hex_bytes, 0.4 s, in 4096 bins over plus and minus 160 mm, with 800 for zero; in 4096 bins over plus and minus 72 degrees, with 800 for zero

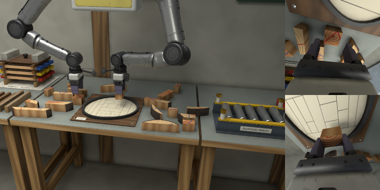R -112 540 1296, 0 100 0, 16 0 99, 52. L -361 562 1349, 1 100 0, -10 0 -100, 67. Base. Camera 1454, 1 40 92, 100 -2 0

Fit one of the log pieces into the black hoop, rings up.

8067FF8827FF8007F18827FF80086780A7F580E498800800800
